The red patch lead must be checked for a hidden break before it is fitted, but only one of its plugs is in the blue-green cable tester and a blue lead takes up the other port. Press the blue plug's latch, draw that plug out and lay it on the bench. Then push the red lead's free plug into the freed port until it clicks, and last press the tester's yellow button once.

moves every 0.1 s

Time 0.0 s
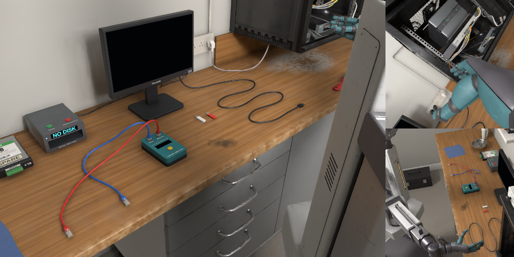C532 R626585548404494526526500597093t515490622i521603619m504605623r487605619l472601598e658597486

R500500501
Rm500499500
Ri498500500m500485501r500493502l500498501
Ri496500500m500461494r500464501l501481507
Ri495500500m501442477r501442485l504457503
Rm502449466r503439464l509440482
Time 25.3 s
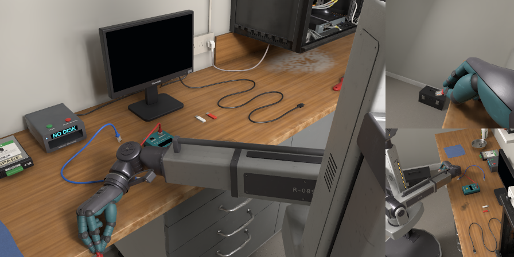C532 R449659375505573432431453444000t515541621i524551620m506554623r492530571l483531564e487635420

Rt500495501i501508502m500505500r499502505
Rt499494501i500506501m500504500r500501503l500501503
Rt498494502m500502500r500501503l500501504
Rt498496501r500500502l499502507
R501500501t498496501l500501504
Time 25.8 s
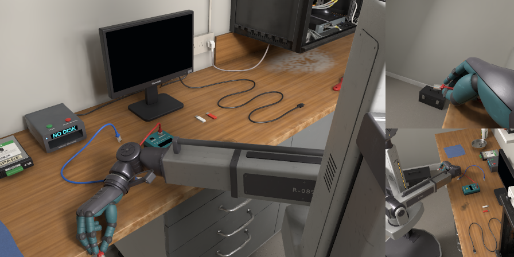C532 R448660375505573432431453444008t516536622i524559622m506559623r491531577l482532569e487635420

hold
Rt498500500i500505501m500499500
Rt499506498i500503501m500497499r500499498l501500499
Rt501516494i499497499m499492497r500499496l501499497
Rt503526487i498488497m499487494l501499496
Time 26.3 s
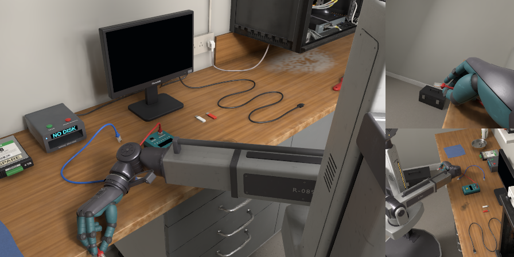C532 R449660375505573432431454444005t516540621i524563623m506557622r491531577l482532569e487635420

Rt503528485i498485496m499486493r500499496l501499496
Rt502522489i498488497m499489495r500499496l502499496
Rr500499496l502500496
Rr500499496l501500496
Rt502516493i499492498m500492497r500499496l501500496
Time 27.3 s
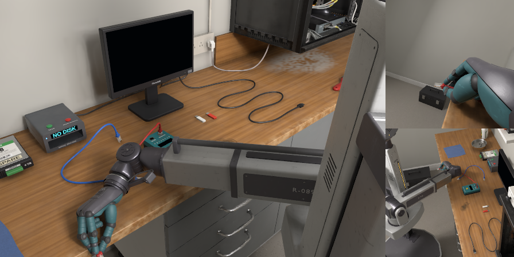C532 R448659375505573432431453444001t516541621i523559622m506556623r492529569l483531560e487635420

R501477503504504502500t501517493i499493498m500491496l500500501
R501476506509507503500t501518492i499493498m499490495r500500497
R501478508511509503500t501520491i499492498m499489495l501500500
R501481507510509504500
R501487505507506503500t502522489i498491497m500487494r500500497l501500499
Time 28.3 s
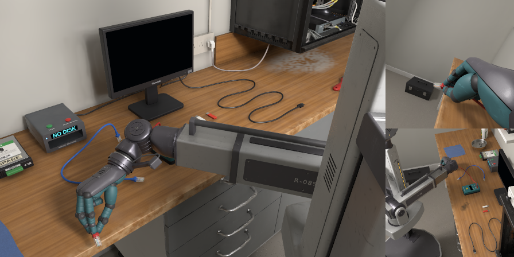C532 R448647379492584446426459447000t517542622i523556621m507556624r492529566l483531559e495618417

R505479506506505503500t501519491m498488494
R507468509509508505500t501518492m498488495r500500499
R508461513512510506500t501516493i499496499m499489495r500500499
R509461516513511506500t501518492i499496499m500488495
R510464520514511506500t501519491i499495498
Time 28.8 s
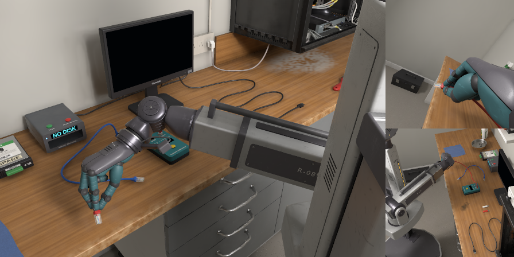C532 R450632385479591463422462451000t516542622i523554621m506556624r492529567l482531560e505602413

R511469524515511506500t501520490m499487494
R511473527515511506500t501522490i499495499
R511477530515510506500t502523489i499495498m499486493
R511481533516510505500t502521490i499496499m500487494r499500500l501501502
R510485536516509505500t501515493i500501500m499489495r500500501
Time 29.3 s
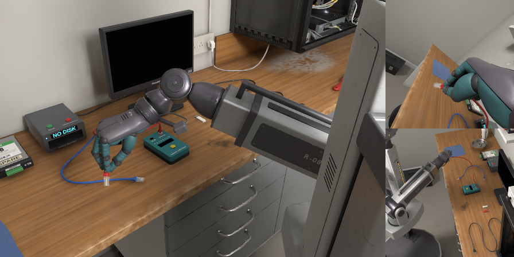C532 R455619400466594493417466456000t517542622i522551620m508556624r492529567l482531560e517589412

R510488539516509504500t499509496i501503501m498492497r500500502l501501504
R511492543517509504500t499510496r500500503l501500504
R511496547517508503500l500500504
R511499549517507502500r500501502l500500503
R510502551517507501500t500511496i500501500m499491496
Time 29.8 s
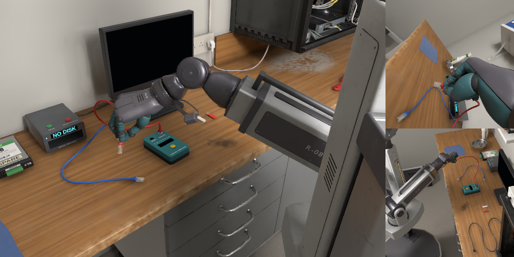C532 R460616423461589526412474460000t516542622i523552620m507556624r492530572l482531564e525586417

R509504546515507500500t500513495m499490496
R507504538512505500500i500499500m499489496r500500499
R505503526508503500500t500512495i500501500m499490496
Rt500511496m499491496
Rt500513495i500501500m499490495
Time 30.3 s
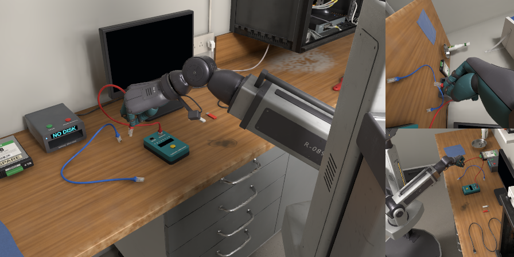C532 R463617440464582544410480462000t516543623i523552620m506556625r492530573l482531565e527588422

R501500501t500514494m500489495
Rt500510496i500502501m500491496
hold
Rt500511495i500501500
Rt500512495m499490496
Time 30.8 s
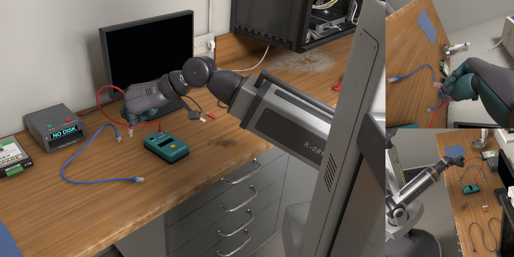C532 R463617440464582544410481462000t516543623i522552620m507556625r492530573l482531565e527588422

Rt500513494i501500500m499489495r500500498l501500500
R503502508502502498500t500512495m499490496l501500499
R505506520505504496500t500510496i500501501m499491496
R507510532509506494500l501500501
R508513538511508493500t500511496r499500500
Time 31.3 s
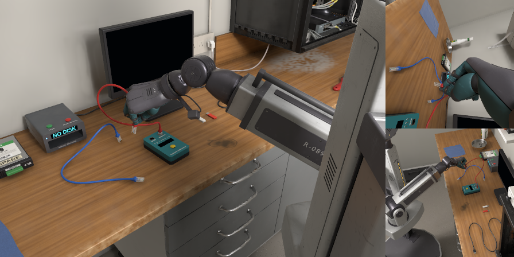C532 R465620448470581551407488465000t516543623i523552620m507556625r492530572l483531564e526589425

R508514540511509492500m499490496
R508514540511509492500
R508513538511508492500l500501502
R507510533510507493500r500500501
R505507524507505496500t500512495i500499500r500499500
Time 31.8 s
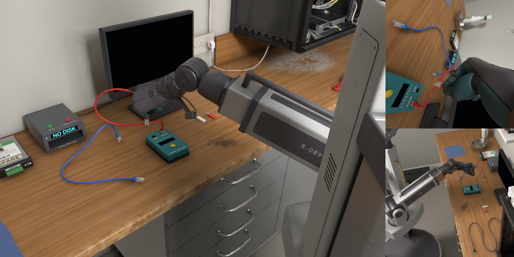C532 R469626466488573567403505477000t516543623i523553620m506556625r491530573l482531565e522593431

R503503512t500514494m499489495r500500499l501500500
R502500504501501499500t500515494m499488495r500500498
Rt501516493i500498499m499488494r500500497l501500499
R500500500500500500500t501517492m500487494r500499496l501500498
Rt501519492i499497499l501500498
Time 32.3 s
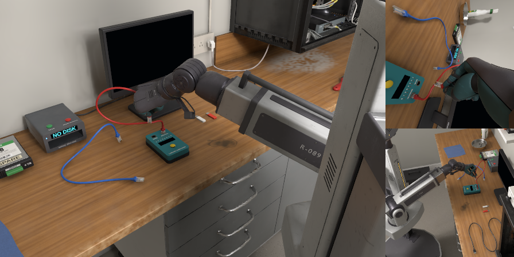C532 R470627471493570571402509481000t516543623i523552620m506556625r492530572l482531565e522593432

Rt501520491m499486494r500500496l501500498
R501499501t501521490i499496499m497485493r500500497
Rt501522489i499495498r500500497l501500499
Rt502524488i499495498m499484492r500500497l501500499
Rt502520491i499497499m501487494l501500499
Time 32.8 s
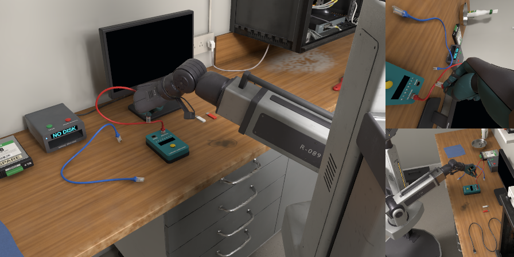C532 R469627470492570571402509481000t515543623i523551620m504555625r492529568l483531561e522594432

hold
Rt502521490i499496499m499486493
Rt501517492i500498499m499488494
Rt500511495i500501500m500491496r499500501l501500502
Rt502512495m502491496r499500502l501501503
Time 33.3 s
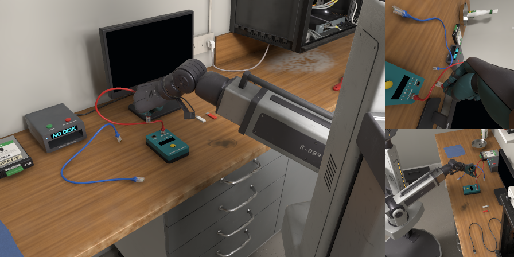C532 R469627470492570571402509481000t515543623i523551620m505555625r492530568l483531560e522593432

Rt501514494i500501500m500490495
hold
Rt500516494i500498500m499488495
Rt501517493i499497499r500500499l501500501
Rt501518492m500487494
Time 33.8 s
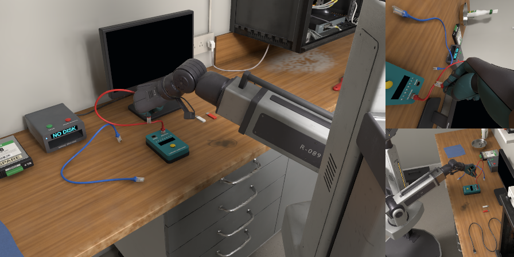C532 R469627470492570571402509481000t516543623i523553621m506556625r492530570l483531562e522593432

hold
Rt501520490i499495498m498486493r500500497l501500499
Rt500521490m497485493
Rt501523489i499494498r500500496l501500499
Rt502524488m498484492l501500499
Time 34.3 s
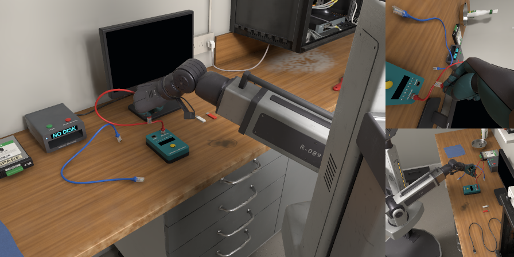C532 R469627470492570571402509481000t517543623i523552620m508555625r492530568l483531561e522593432

hold
Rt501526486i498493497m496483491r500500497l501500499
Rt501528486i498492497m495482491r500500497l501500499
R503502502500496501500t502529485r500500497l501500499
R504505504500490501500t503526487i499494498l501500499
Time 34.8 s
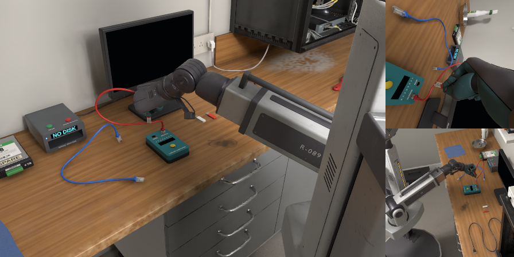C532 R470628470491570570403509479000t517543623i523551620m508555625r492530566l483531559e522594432

R505508506500486501500t500521490i499496498m497485493l501500500
R505510507500484501500t499515494i499499500m497488495r499500501l501500502
R506510507499483501500t499512495i500501500m498490496r499500503l501501505
R506510507499483501500t501514494i500501500m500490495r499500505l500501506
R505510507499483502500t500515494i500499500m499489495
